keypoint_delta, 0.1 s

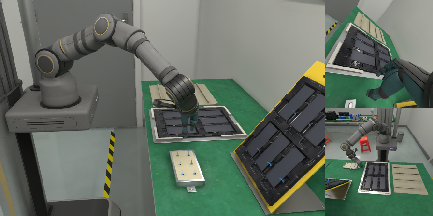R 93 441 782, 1 100 2, 49 -2 87, 27, tips 13 10 105, 13 63 106, 5 37 62. Base. Camera 497, 0 42 91, 100 -1 0

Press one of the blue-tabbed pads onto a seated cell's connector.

R482500422499500523510499478t500510500i500492500m500500500 B500500500
